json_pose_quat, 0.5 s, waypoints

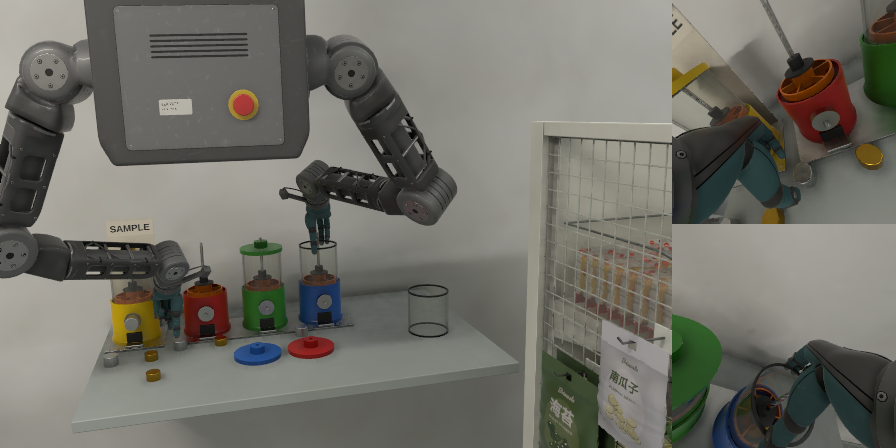R 528 -224 212, 0 -1 -100, 98 -18 0, 96, tips 15 -13 123, 21 103 125, 4 102 125, -12 98 122. L 384 151 57, 0 0 -100, -94 -34 0, 29, tips 16 -16 124, 15 -77 125, 6 -43 74, -10 -40 66. Base. Camera -1067 -79 572, 97 -12 -19, -13 -99 -3
{"right": {"position": [0.528, -0.224, 0.212], "rotation": [0.005, 0.767, 0.641, -0.004], "gripper": 0.096, "thumb": [0.015, -0.013, 0.123], "index": [0.021, 0.103, 0.125], "middle": [0.004, 0.102, 0.125], "ring": [-0.012, 0.098, 0.122]}, "left": {"position": [0.384, 0.151, 0.057], "rotation": [0.000, 0.818, -0.575, 0.001], "gripper": 0.029, "thumb": [0.016, -0.016, 0.124], "index": [0.015, -0.077, 0.125], "middle": [0.006, -0.043, 0.074], "ring": [-0.010, -0.040, 0.066]}, "base": [0.000, 0.000, 0.000]}

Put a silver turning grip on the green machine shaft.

{"right": {"rotation": [0.006, 0.767, 0.641, -0.003], "gripper": 0.086, "thumb": [0.014, 0.014, 0.127], "index": [0.020, 0.088, 0.128], "middle": [0.004, 0.092, 0.126], "ring": [-0.012, 0.094, 0.123]}, "left": {"position": [0.389, 0.139, 0.035], "gripper": 0.025, "thumb": [0.016, -0.021, 0.124], "index": [0.015, -0.073, 0.125]}}
